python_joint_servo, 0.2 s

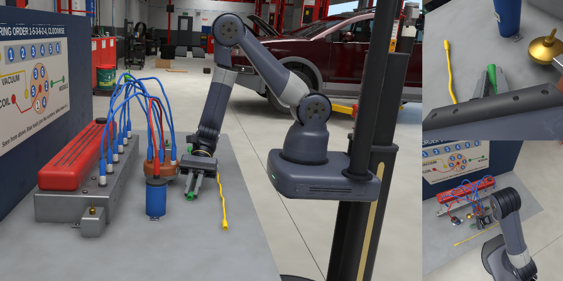R joints 0 56 111 95 53 15, 435 177 836, 20 79 -58, 97 -25 -1, 16. Torso joints 518. Base. Camera 456 1227 1293, -6 -96 -27, -100 5 6
arm.servo_j([0.001, 0.984, 1.943, 1.667, 0.920, 0.267])
arm.gripper.move(0.016)
torso.move(0.518)
base.move(0.000, 0.000, 0.000)

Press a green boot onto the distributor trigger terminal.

arm.servo_j([0.003, 0.931, 1.957, 1.612, 0.908, 0.313])
arm.gripper.move(0.000)
